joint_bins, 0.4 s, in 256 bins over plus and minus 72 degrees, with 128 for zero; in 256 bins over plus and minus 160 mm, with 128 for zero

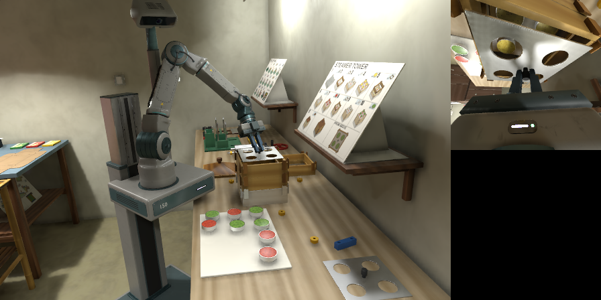R joints -110 25 -47 120 -26 43 107, 315 352 217, 55 -19 -82, 35 94 1, 15. Torso joints 519. Base. Camera 1078 -683 615, -65 70 -29, 74 67 -6

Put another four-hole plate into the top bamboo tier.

129 129 129 128 129 128 128 0 128 128 128 128
